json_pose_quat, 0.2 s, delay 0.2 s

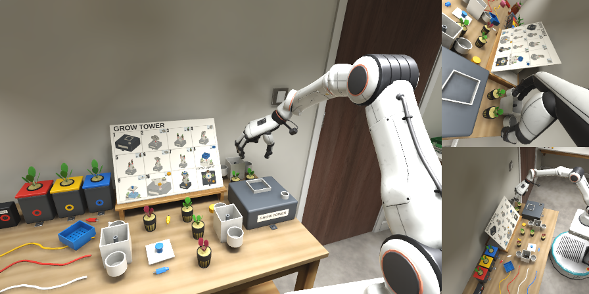R 772 66 175, 29 -8 -95, 26 97 -1, 88, tips 22 12 177, 34 121 178, 9 121 178, -14 57 93, -30 55 85. Base. Camera -140 394 616, 90 -17 -39, -17 -98 3
{"arm": {"position": [0.772, 0.066, 0.175], "rotation": [0.151, 0.127, 0.980, -0.022], "gripper": 0.088, "thumb": [0.022, 0.012, 0.177], "index": [0.034, 0.121, 0.178], "middle": [0.009, 0.121, 0.178], "ring": [-0.014, 0.057, 0.093], "little": [-0.030, 0.055, 0.085]}, "base": [0.000, 0.000, 0.000]}

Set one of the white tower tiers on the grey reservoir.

{"arm": {"position": [0.834, 0.105, 0.150], "rotation": [0.185, -0.009, 0.983, 0.002], "little": [-0.030, 0.055, 0.084]}}
